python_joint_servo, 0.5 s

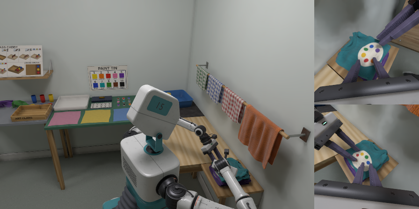R joints 90 58 -83 130 -119 65 -128, 505 -136 103, 63 31 -71, 44 -90 0, 18. L joints 99 28 -101 92 104 -41 -9, 545 -48 68, 24 -62 -74, -93 -36 -1, 49. Torso joints 209. Base. Camera -370 -770 1024, 46 77 -44, 87 -50 2
right.servo_j([1.573, 1.011, -1.446, 2.266, -2.082, 1.140, -2.226])
right.gripper.move(0.018)
left.servo_j([1.732, 0.487, -1.768, 1.611, 1.808, -0.718, -0.155])
left.gripper.move(0.049)
torso.move(0.209)
base.move(0.000, 0.000, 0.000)

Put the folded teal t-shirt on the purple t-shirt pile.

right.servo_j([1.584, 0.962, -1.428, 2.062, -1.993, 1.090, -2.393])
left.servo_j([1.730, 0.485, -1.768, 1.608, 1.810, -0.720, -0.157])
